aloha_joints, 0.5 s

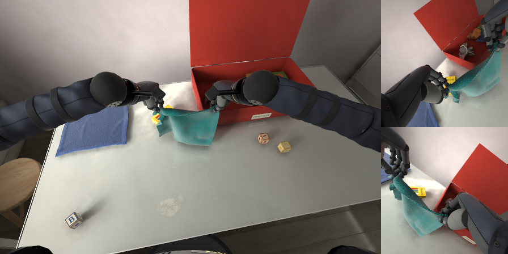R joints 64 43 -72 117 42 -69 62, 530 -82 216, 5 16 -99, 96 25 8, 0, tips 15 41 124, 22 51 126, 3 47 125, -13 47 122, -27 49 109. L joints 64 47 -72 119 42 -68 63, 528 107 217, 5 -15 -99, -97 21 -9, 0, tips 15 -44 122, 22 -60 126, 4 -53 123, -13 -52 122, -28 -54 109. Torso joints 704. Base. Head 0 54. Camera 124 0 666, 59 0 -81, 0 -100 0
[1.112, 0.822, -1.249, 2.083, 0.732, -1.194, 1.094, 0.00, 0.015, -0.044, 0.122, 0.022, -0.060, 0.126, 0.004, -0.053, 0.123, -0.013, -0.052, 0.122, -0.028, -0.054, 0.109, 1.117, 0.747, -1.254, 2.049, 0.726, -1.209, 1.079, 0.00, 0.015, 0.041, 0.124, 0.022, 0.051, 0.126, 0.003, 0.047, 0.125, -0.013, 0.047, 0.122, -0.027, 0.049, 0.109, 0.704, 0.000, 0.000, 0.000, -0.001, 0.941]

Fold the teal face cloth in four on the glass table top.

[0.967, 0.834, -1.329, 2.184, 0.445, -1.195, 1.175, 0.00, 0.018, -0.059, 0.115, 0.021, -0.046, 0.121, 0.004, -0.052, 0.122, -0.013, -0.052, 0.122, -0.028, -0.055, 0.109, 0.969, 0.791, -1.328, 2.158, 0.450, -1.185, 1.145, 0.00, 0.018, 0.064, 0.114, 0.019, 0.035, 0.119, 0.005, 0.040, 0.121, -0.013, 0.047, 0.122, -0.027, 0.049, 0.109, 0.704, 0.000, 0.000, 0.000, -0.004, 0.940]
